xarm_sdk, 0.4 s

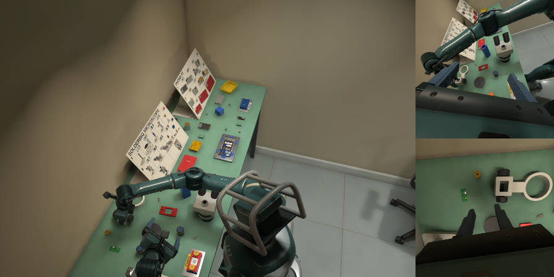R 644 -32 150, 23 8 -97, 19 -98 -3, 43. L 366 62 372, 17 -84 -52, -85 15 -51, 110. Base. Camera 26 503 1451, 23 -63 -74, -95 -31 -3
right.set_servo_cartesian([644.3, -31.6, 150.4, -178.2, -14.1, 10.7])
right.set_gripper_position(332)
left.set_servo_cartesian([365.8, 61.6, 372.3, -135.6, -42.9, -133.8])
left.set_gripper_position(850)
base.move(0.0, 0.0, 0.0)

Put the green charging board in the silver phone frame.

right.set_servo_cartesian([644.4, -31.7, 150.3, -178.2, -14.1, 10.7])
left.set_servo_cartesian([366.0, 61.5, 372.2, -135.6, -42.9, -133.8])
base.move(3.5, 11.3, 0.0)
